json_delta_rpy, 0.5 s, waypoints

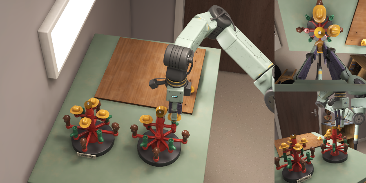R 561 236 205, -1 -1 -100, 20 -98 0, 18. Base. Camera 300 1208 1320, 26 -65 -71, -93 -36 -2

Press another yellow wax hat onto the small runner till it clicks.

{"arm": {"position": {"x": -0.2, "y": 0.4, "z": -8.5}, "rotation": {"roll": 1.3, "pitch": 0.1, "yaw": -1.2}, "grip": 0.00}, "base": {"forward": 0.0, "left": -0.1, "turn_left": 0.0}}
